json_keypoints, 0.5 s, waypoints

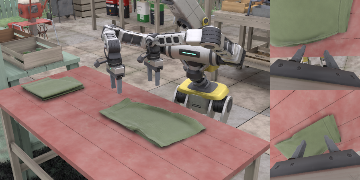R 492 -192 972, 0 1 -100, -48 -88 -1, 63. L 315 -91 969, 0 1 -100, -48 -88 -1, 63. Base. Camera 1637 744 1609, -74 -54 -40, -57 82 -3
{"right": {"points": [491.9, -192.6, 1091.6, 511.6, -155.3, 971.9, 471.9, -228.2, 971.4]}, "left": {"points": [314.9, -92.3, 1089.3, 295.7, -127.3, 968.8, 335.1, -54.6, 969.8]}, "base": [0.0, 0.0, 0.000]}

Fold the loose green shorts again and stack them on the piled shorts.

{"right": {"points": [491.6, -192.9, 1091.8, 511.4, -155.5, 972.1, 471.7, -228.4, 971.5]}, "left": {"points": [314.6, -92.6, 1089.4, 295.5, -127.6, 968.9, 335.0, -54.9, 970.0]}, "base": [-14.2, -1.8, 0.238]}
